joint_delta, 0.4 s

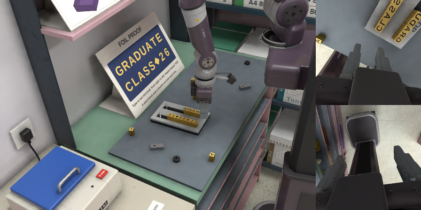R joints -27 -4 28 139 0 17 27, 237 -96 1153, 0 0 -100, 0 -100 0, 94. L joints 116 40 31 121 -1 -13 -16, -44 409 977, 0 1 -100, 99 16 0, 30. Torso joints 912. Base. Camera -1014 210 1783, 74 28 -61, 31 -95 -7

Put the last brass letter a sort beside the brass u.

R499501500499499501502500 L499500500499500501501500 B494480607
